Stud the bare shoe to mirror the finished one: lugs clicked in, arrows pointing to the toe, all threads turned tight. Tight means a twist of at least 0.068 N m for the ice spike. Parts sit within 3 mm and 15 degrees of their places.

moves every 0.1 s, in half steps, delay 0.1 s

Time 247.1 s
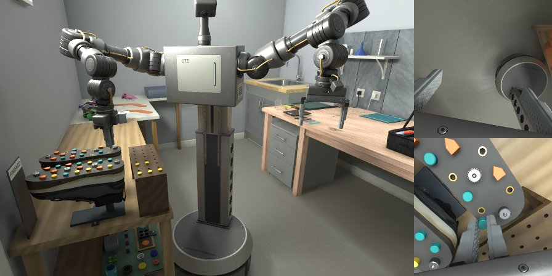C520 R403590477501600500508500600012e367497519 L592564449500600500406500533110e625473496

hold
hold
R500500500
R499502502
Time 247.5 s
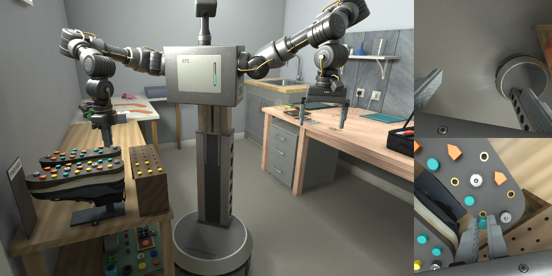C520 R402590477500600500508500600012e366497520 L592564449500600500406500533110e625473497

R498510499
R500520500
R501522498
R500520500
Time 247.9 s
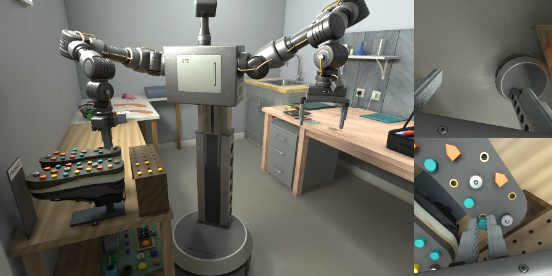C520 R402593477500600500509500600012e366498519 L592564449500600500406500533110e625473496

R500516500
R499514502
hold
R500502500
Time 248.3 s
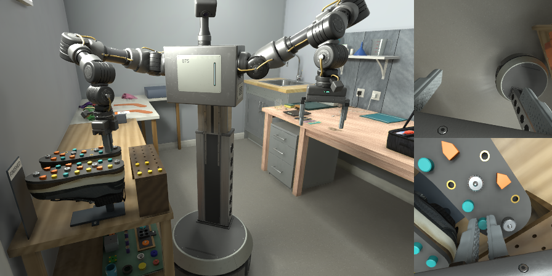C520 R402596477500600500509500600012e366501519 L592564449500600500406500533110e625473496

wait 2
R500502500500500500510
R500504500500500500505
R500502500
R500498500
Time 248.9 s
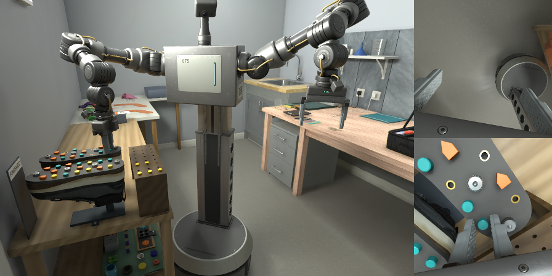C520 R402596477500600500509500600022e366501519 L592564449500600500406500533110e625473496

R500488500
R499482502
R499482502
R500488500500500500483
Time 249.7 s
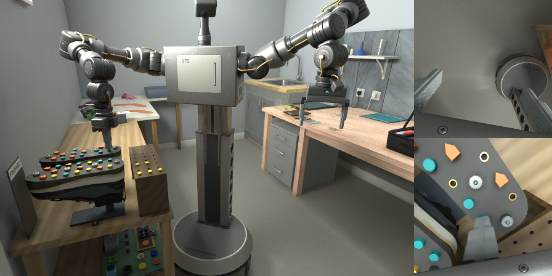C520 R402593477500600500508500600000e366499519 L592564449500600500406500533110e625473496

R500510500
R500516500
R500528500
R500538500
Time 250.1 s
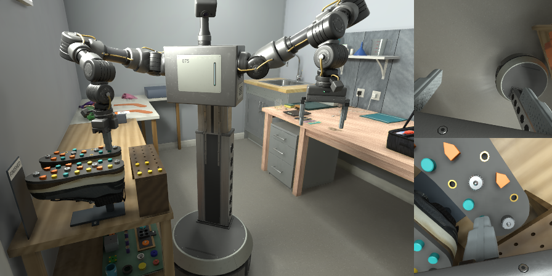C520 R402594477500600500509500600000e366500519 L592564449500600500406500533110e625473496

R500540500
R500534500
R500512500e499496502
R500490500
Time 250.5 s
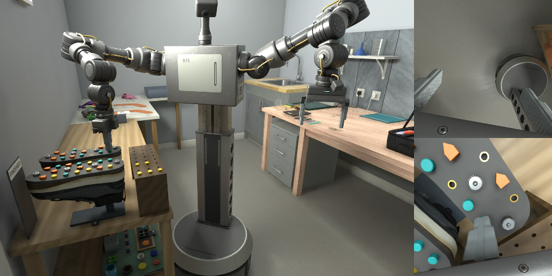C520 R402594477499600499509501600000e366501519 L592564449500600500406500533110e625473496

R500486500
R502486501
hold
hold
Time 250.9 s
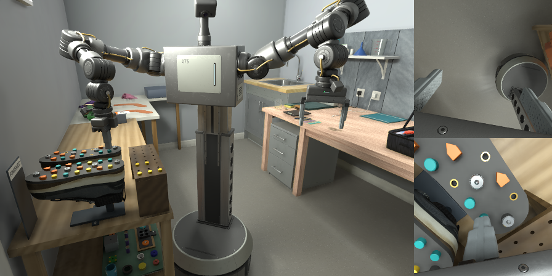C520 R402592477500600500508500600000e366498519 L592564449500600500406500533110e625473497

hold
R504502495500502500522
R517502490
R544502478500504500500
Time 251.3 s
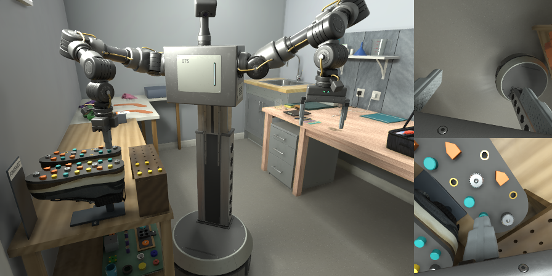C520 R403593476500600500509500600000e366498519 L592564449500600500406500533110e625473497

R570504464500506500500
R590510453500506500500
R599516447500508500500
R596520449500508500500
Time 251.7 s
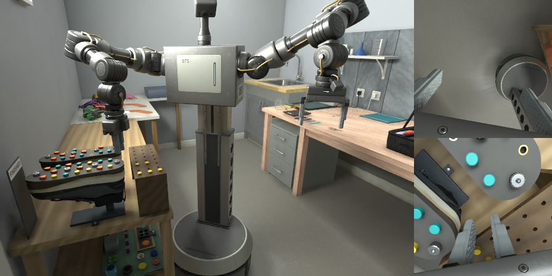C520 R417594469500600500513500599022e376499510 L592564449500600500406500533110e625473497

R582518457498506499500
R556514472498504499500
R530508485
R511504494
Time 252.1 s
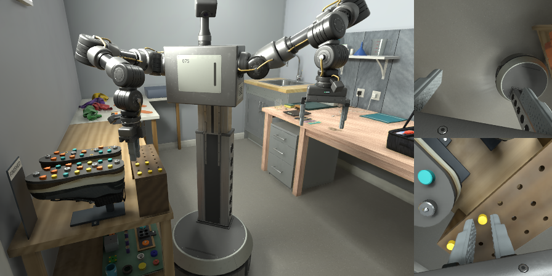C520 R432597461500600500517500599022e390503500 L592564449500600500406500533110e625473496

hold
hold
hold
R500510500
R500520500
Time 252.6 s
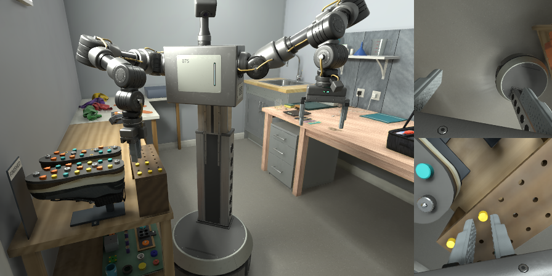C520 R433598460500600500517500599022e392504499 L592564449500600500406500533110e625473496

R499526502
R498522499
R498516499
R500510500500500500478
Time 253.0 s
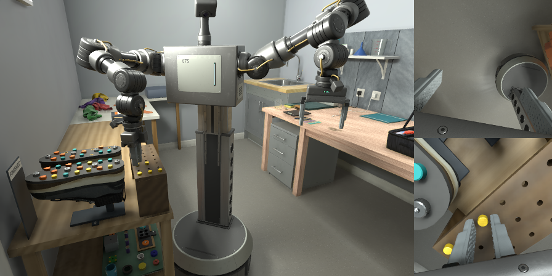C520 R433602460500600500517500599022e392507498 L592564449500600500406500533110e625473497

hold
hold
hold
R500498500
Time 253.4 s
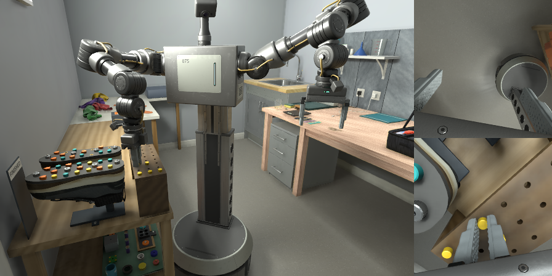C520 R433603460500600500517500599013e392508498 L592564449500600500406500533110e625473497

R497486501
R492472503
R471448507
R444434513e456446536
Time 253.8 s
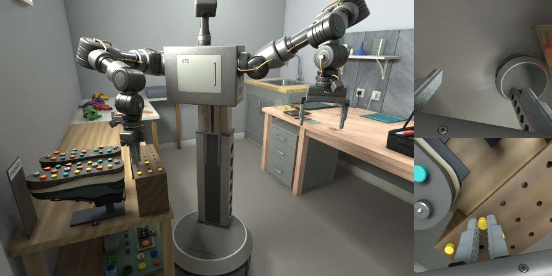C520 R432600461500600500517500599013e392506499 L592564449500600500406500533110e625473497

R411440521
R383458528
R369480531
R367494530
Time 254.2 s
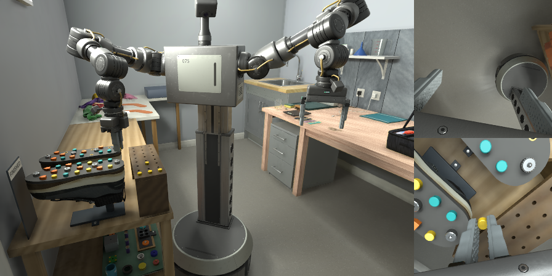C520 R413589465500600499517501599013e379497508 L592564449500600500406500533110e625473497

R367502532
R369502531
R369504531
R369504531e453500560
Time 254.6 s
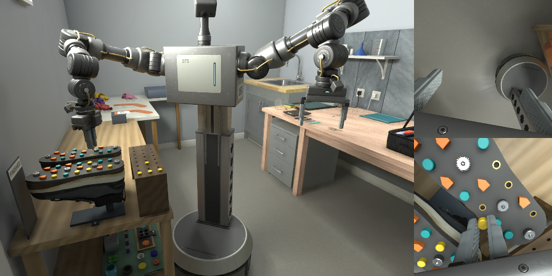C520 R386589471501600500517500599013e364497522 L592564449500600500406500533110e625473497

R379506529
R393506526
R427504519
R459502509
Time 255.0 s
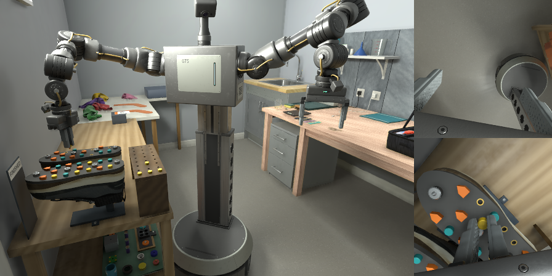C520 R362590477501600500517500599013e355498533 L592564449500600500406500533110e625473497

R486500503
hold
hold
hold
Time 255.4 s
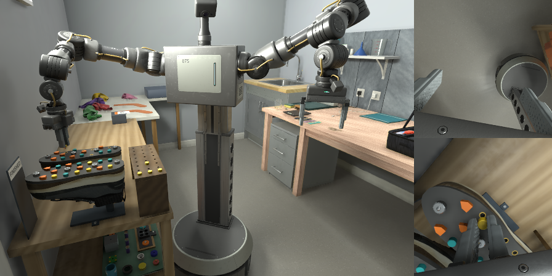C520 R359590478500600500517500599013e354499535 L592564449500600500406500533110e625473497

R500508500
R501518498
R501524498
R500522500
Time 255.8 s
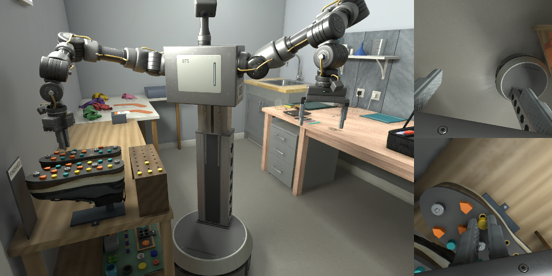C520 R359593478500600500517500599013e354500535 L592564449500600500406500533110e625473496

R500516500
R500512500
hold
hold
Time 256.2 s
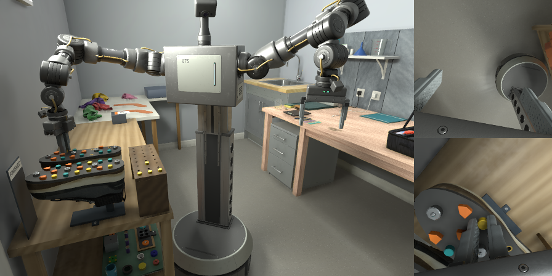C520 R359596478500600500517500599013e354502534 L592564449500600500406500533110e625473496

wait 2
R500502500500500500510
R500504500500500500505
R500502500
R500498500
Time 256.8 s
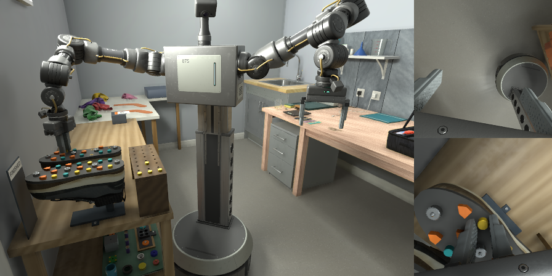C520 R359596478500600500517500599023e354502534 L592564449500600500406500533110e625473496

R500488500
R499482502
R499482502
R499488502500500500482
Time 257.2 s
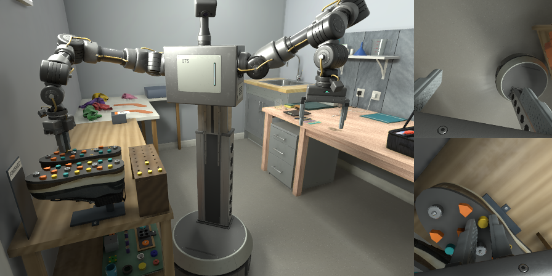C520 R359594478500600500517500599018e354501534 L592564449500600500406500533110e625473497

R500494500
R500500500
hold
R500504500
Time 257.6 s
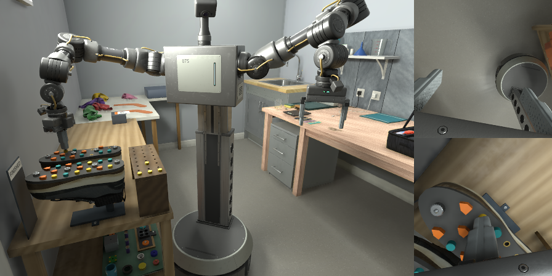C520 R359593478500600500517500599000e354500534 L592564449500600500406500533110e625473497

R500508500
R500516500
R500528500
R500538500
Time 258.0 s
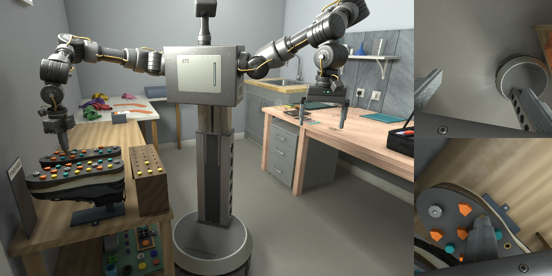C520 R359594478500600500517500599000e354501534 L592564449500600500406500533110e625473496

R500540500
R500534500
R500512500503500497500
R500490500
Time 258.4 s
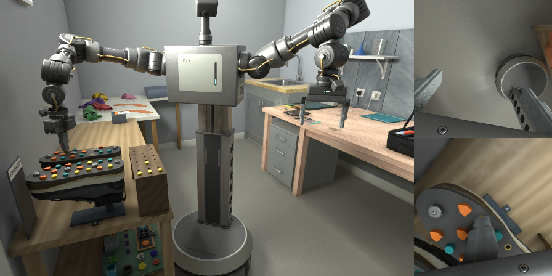C520 R359594478499600498517502598000e354502534 L593564450500600500406500533110e625473496

R500486500
hold
R503492503
hold
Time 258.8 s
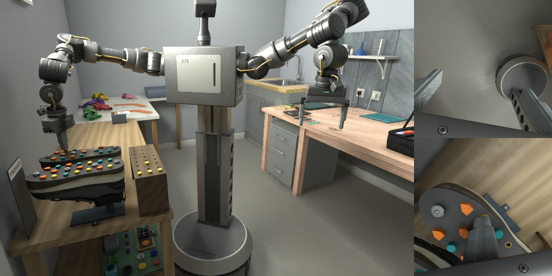C520 R359593477500600500517500598000e354501534 L592564448500600500406500533110e625473497

hold
R507502499500500500522
R523500497 L498500499
R559494490500502500500
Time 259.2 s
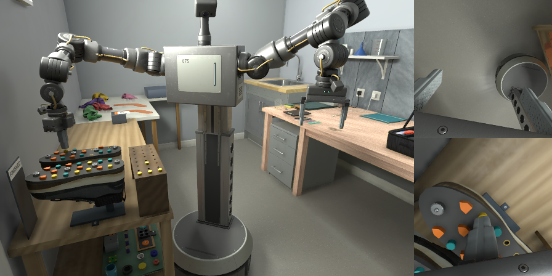C520 R360592478500600500517500598000e354500534 L592564449500600500406500533110e625473497

R592490483500504500500e525488467
R621494478500504500500e536490452
R629498477500504500500e543492445
R634506477
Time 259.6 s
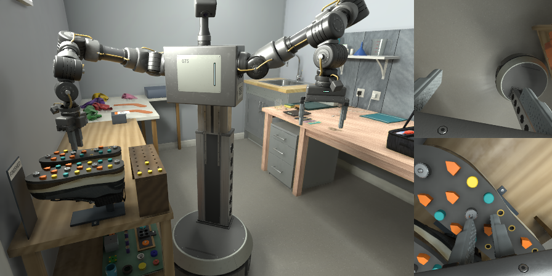C520 R376591475500600500519500598022e358499529 L592564449500600500406500533110e625472496

R632508476501504498500
R634514477501504498500
R634516477500504500500
R634518477500504500500
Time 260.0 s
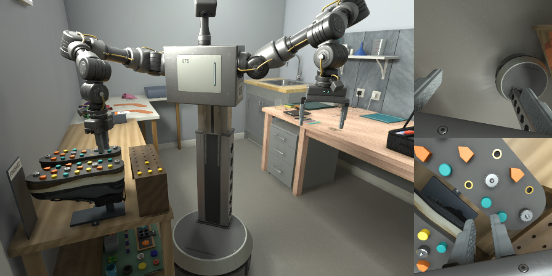C520 R403593470500600500522500598022e370499515 L592564449500600500406500533110e625472496

R633516479498504499500
R624514479499504497500e585510445
R608512481
R575508487500502500500
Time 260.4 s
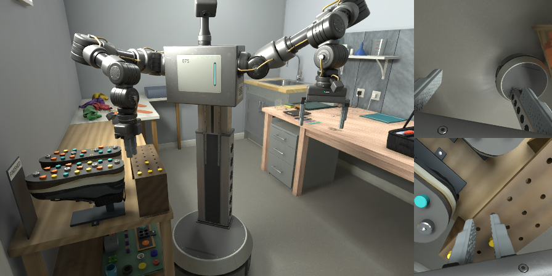C520 R430596465500600500525500597022e387503502 L592564449500600500406500533110e625472496

R542504494
R516502498
hold
hold
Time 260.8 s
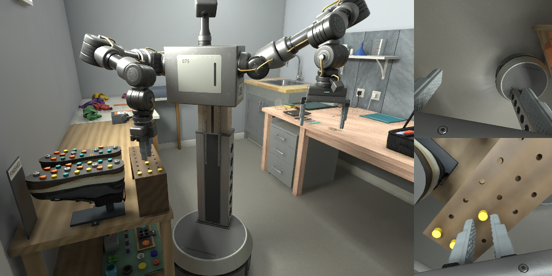C520 R441597463500600500526500597022e397504497 L592564449500600500406500533110e625473497

hold
hold
R500512500
R497522501
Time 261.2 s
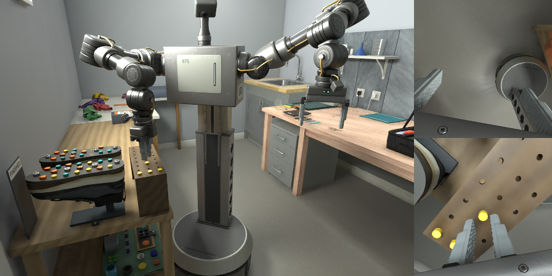C520 R441597463500600500526500597022e396504497 L592564449500600500406500533110e625473497

R497526501
R498522499
R500516500
R500510500500500500478
